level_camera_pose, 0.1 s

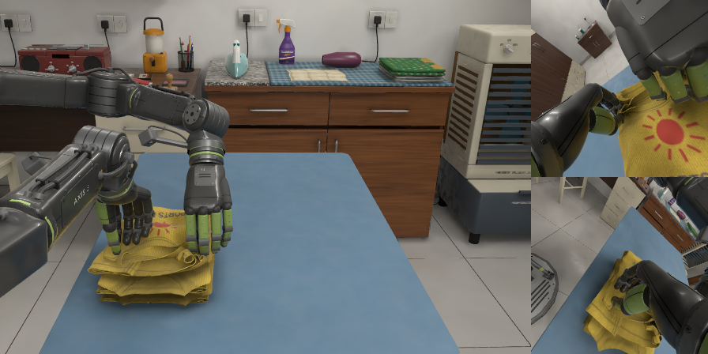R -241 444 798, -1 100 -2, -2 2 100, 14, tips 15 34 124, 21 63 124, 4 64 125, -13 61 122, -29 62 110. L -106 453 805, 0 100 -6, -8 6 99, 0, tips 16 -48 120, 22 -60 125, 4 -59 125, -12 -55 122, -28 -58 109. Base. Camera 517, 1 37 93, 100 -2 0
R440611449499600498498502600014t500500500i500500500m500500500r500500500l500500500 L473613451500600494492506599000t500500500i500500500m500500500r500500500l500500500 B500500500

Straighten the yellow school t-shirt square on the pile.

R440610449499600500498500600027t500491500i500506501m500505501r500508500l501508500 Lt503480490i498518493m500507497r500501500l500501500
